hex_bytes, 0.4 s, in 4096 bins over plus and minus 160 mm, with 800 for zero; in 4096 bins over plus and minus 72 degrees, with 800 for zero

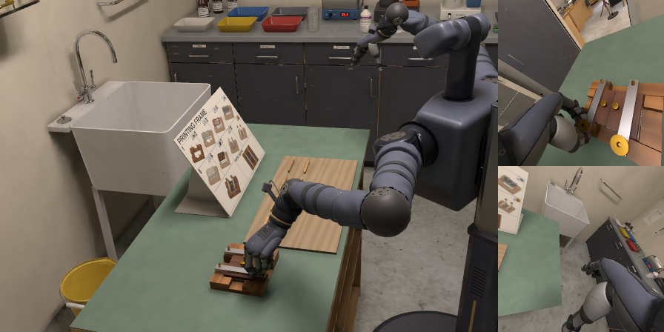R 364 673 1831, 0 100 0, -66 0 76, 96, tips 15 -12 123, 21 106 124, 4 106 125, -13 107 122, -28 104 102. L -45 910 1062, 0 100 0, 85 0 53, 18, tips 15 -29 124, 24 -62 126, 6 -62 125, -10 -40 65, -22 -39 58. Base. Camera 966, -4 50 87, 100 8 0

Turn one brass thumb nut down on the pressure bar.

8008008008008008000008008008008008008008008008008008008008008008008007FF8087FB7FEAD9FA980E7E77F07FC8177F07F68277F68018017DF8068007E8800800800
